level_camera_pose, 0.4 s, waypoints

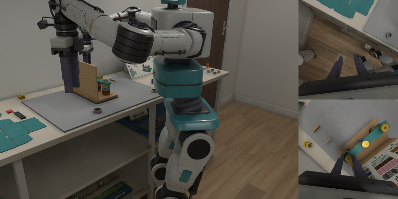R -351 440 1486, 0 100 0, -8 0 -100, 34. L -249 291 820, 1 100 0, 16 0 99, 44. Base. Camera 1359, 1 38 93, 100 -2 0
R412610621500600500492500400034 L438573455501600500516500599044 B500500500

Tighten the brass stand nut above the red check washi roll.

R412610621500600500497500400000
